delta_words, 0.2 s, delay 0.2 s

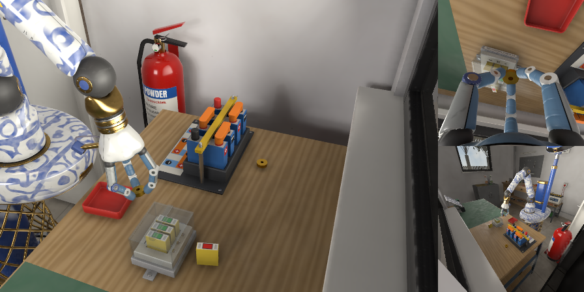R -173 567 596, 20 97 -12, 57 -1 82, 23, tips 0 -19 146, 16 10 145, -17 10 146. Base. Camera 692, 0 61 80, 100 0 0

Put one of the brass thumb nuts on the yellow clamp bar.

R right 55 up 22 away 52 tipnear 10 ccw 40 close 15t500516492i483489490m518487489 B500500500
